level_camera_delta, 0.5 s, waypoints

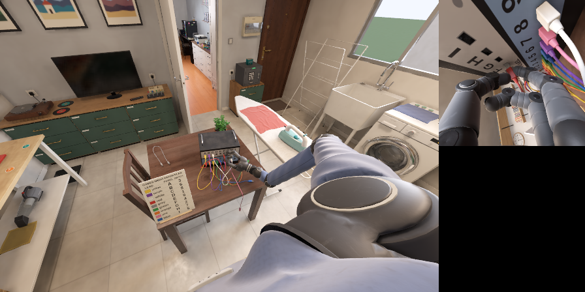R 39 843 773, -85 -6 52, -36 80 -49, 0, tips 0 -13 169, 15 11 176, -15 -25 119. Base. Camera 1737, 0 69 72, 100 0 0

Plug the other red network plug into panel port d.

R500500486500500500500t500513493i500481491m500500500 B500500500
